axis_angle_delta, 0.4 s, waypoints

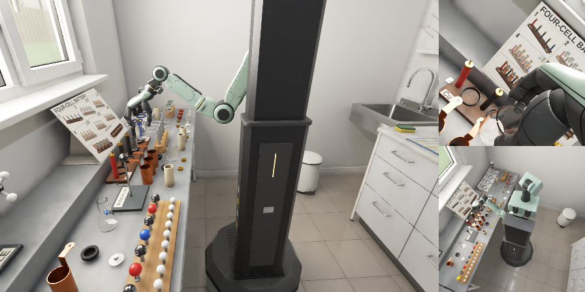R 124 589 229, 0 0 -100, -15 99 0, 49, tips 20 20 149, 31 88 150, 8 89 150, -13 52 67. Base. Camera -970 289 627, 90 -7 -44, -8 -100 1

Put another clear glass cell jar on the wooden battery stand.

position: 1.4 7.4 -5.4; rotation: -0.01 0.01 1.00 22.8; gripper: 3.5; thumb: 0.2 2.5 -0.5; index: -0.2 -1.1 -0.2; middle: 0.0 -1.3 -0.4; ring: 0.0 0.0 0.0
base: 0.0 0.0 0.0
